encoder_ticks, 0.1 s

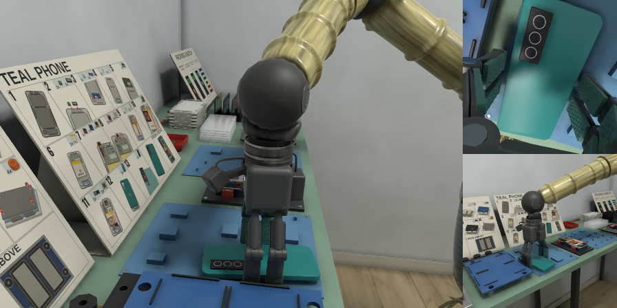R joints 125 -18 75 88 -53 -69 65, 474 425 23, 0 0 -100, 48 -88 0, 82. Torso joints 442. Camera 309 859 338, 42 -84 -34, -89 -46 4
3473,1848,2898,3048,1446,1265,2789,82,442

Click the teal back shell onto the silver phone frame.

3472,1848,2898,3047,1445,1265,2785,66,442
